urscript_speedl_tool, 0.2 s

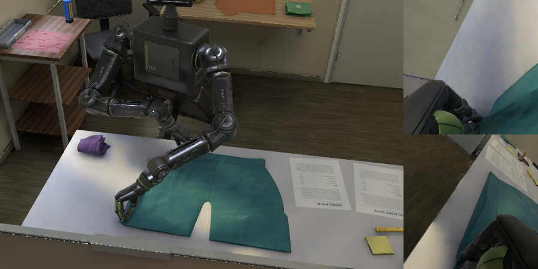R -29 1268 1599, 2 100 0, 98 -2 -17, 0, tips 14 37 125, 21 51 126, 4 52 126, -13 47 122, -28 49 109. L -223 1268 1193, -5 90 -43, 100 6 0, 0, tips 14 -44 124, 23 -55 127, 4 -45 123, -13 -47 122, -28 -49 109. Base. Camera 2027, 2 60 80, 100 -4 0

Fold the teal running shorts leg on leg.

speedl(in_tool([-0.004, 0.003, -0.031, -0.01, 0.01, 0.00]), a=5) # right
rq_move(254) # right
set_thumb([0.000, 0.000, 0.000]) # right
set_index([0.000, -0.004, -0.005]) # right
set_middle([0.000, 0.000, 0.000]) # right
set_ring([0.000, 0.000, 0.000]) # right
set_little([0.000, 0.000, 0.000]) # right
speedl(in_tool([-0.019, 0.004, -0.045, 0.02, 0.00, -0.01]), a=5) # left
rq_move(255) # left
set_thumb([0.000, 0.000, 0.000]) # left
set_index([0.000, 0.000, 0.000]) # left
set_middle([0.000, 0.000, 0.000]) # left
set_ring([0.000, 0.000, 0.000]) # left
set_little([0.000, 0.000, 0.000]) # left
set_base([0.000, 0.000, 0.00])
